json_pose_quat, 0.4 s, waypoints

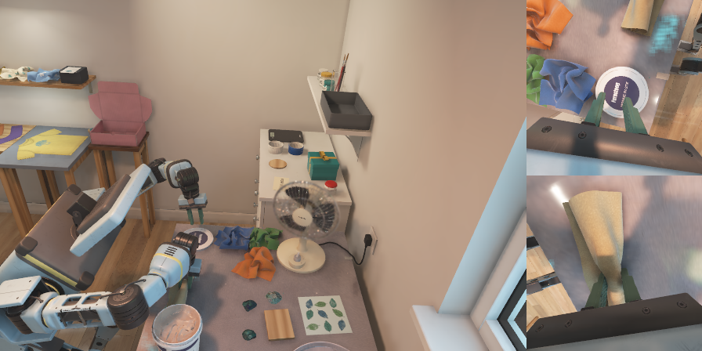R 521 11 17, -7 0 -100, 100 0 -7, 25. L 521 272 117, 17 -13 -98, -99 1 -17, 32. Base. Camera 786 -988 1129, 0 86 -52, 100 3 6
{"right": {"position": [0.521, 0.011, 0.017], "rotation": [0.024, -0.706, -0.707, 0.023], "gripper": 0.025}, "left": {"position": [0.521, 0.272, 0.117], "rotation": [0.013, -0.697, 0.709, -0.108], "gripper": 0.032}, "base": [0.000, 0.000, 0.000]}

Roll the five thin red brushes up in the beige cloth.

{"right": {"rotation": [0.019, -0.706, -0.707, 0.019], "gripper": 0.020}}
